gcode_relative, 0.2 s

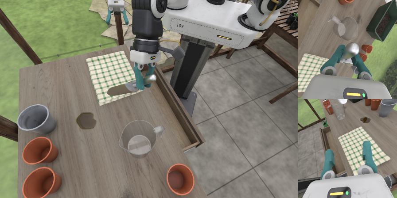R 224 -399 1113, 79 41 -46, 48 -88 4, 72. L 564 -127 1182, 50 15 -85, 82 -41 40, 11. Camera 801 -39 1511, -50 -15 -85, -36 93 5

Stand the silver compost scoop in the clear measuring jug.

T2 G91 G1 X14.4 Y4.4 Z10.7 A5.2 B-1.3 C-5.7 S0.0
